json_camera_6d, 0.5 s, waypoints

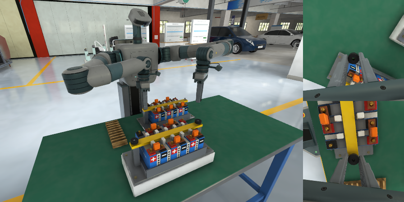R -39 31 900, 2 91 42, 17 41 -90, 29. L 281 -10 876, 2 91 41, -49 37 -79, 29. Base. Camera 538, -2 -91 -42
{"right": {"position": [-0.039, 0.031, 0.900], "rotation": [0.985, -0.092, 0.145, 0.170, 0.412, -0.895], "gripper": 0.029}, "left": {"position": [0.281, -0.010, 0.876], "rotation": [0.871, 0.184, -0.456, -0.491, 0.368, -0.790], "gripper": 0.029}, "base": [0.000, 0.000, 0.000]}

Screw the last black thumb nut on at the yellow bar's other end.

{"right": {"position": [-0.040, 0.033, 0.900], "rotation": [0.985, -0.090, 0.145, 0.169, 0.410, -0.896], "gripper": 0.000}, "left": {"position": [0.235, -0.065, 0.982], "rotation": [0.937, 0.133, -0.324, -0.350, 0.400, -0.847], "gripper": 0.000}, "base": [0.000, 0.000, 0.000]}
